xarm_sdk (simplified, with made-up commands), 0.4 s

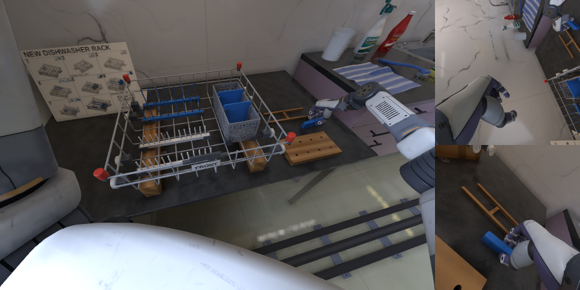R 763 -272 24, 0 1 -100, 76 66 0, 16, tips 15 28 124, 21 60 126, 4 59 125, -13 60 122, -28 61 109. L 457 -21 563, 49 70 -51, -84 54 -6, 20, tips 15 -22 124, 15 -71 126, 7 -44 74, -10 -40 66, -21 -39 60. Base. Camera 122 21 514, 59 17 -79, 28 -96 0
right.set_servo_cartesian([762.9, -272.0, 23.9, 179.7, -0.1, 130.9])
right.set_gripper_position(144)
right.move_thumb(15.2, 28.3, 124.1)
right.move_index(21.0, 60.1, 125.7)
right.move_middle(4.0, 59.1, 125.3)
right.move_ring(-12.6, 59.5, 121.6)
right.move_little(-28.1, 61.3, 109.0)
left.set_servo_cartesian([457.4, -20.6, 562.9, -173.5, 58.9, -117.2])
left.set_gripper_position(177)
left.move_thumb(15.1, -22.5, 124.3)
left.move_index(15.1, -71.2, 125.6)
left.move_middle(6.6, -43.7, 74.4)
left.move_ring(-9.6, -40.4, 65.9)
left.move_little(-21.4, -38.9, 59.5)
base.move(0.0, 0.0, 0.0)

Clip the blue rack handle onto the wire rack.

right.set_gripper_position(0)
right.move_thumb(15.6, 39.2, 121.3)
right.move_index(21.0, 53.4, 123.3)
right.move_middle(3.9, 56.2, 124.2)
right.move_ring(-12.6, 53.5, 121.6)
right.move_little(-27.5, 55.3, 109.0)
left.set_servo_cartesian([457.4, -20.7, 562.9, -173.5, 58.9, -117.2])
left.set_gripper_position(171)
left.move_thumb(15.0, -22.6, 124.3)
left.move_index(15.2, -71.1, 125.7)
left.move_middle(6.6, -43.1, 74.0)
left.move_ring(-9.6, -40.4, 66.1)
left.move_little(-20.9, -38.9, 58.9)
base.move(-0.1, 0.2, 0.0)
